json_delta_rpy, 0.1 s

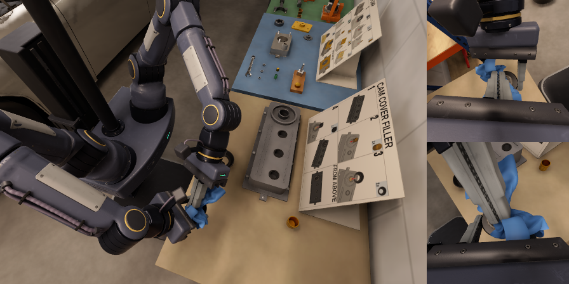R 421 -235 146, 37 55 -75, 83 -55 1, 55. L 424 -235 206, -8 -66 -75, -82 48 -33, 2. Base. Camera 524 -397 739, -17 53 -83, 95 31 0

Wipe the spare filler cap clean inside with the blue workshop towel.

{"right": {"grip": 0.41}, "left": {"position": {"x": -0.4, "y": 0.2, "z": -7.3}, "grip": 0.00}}
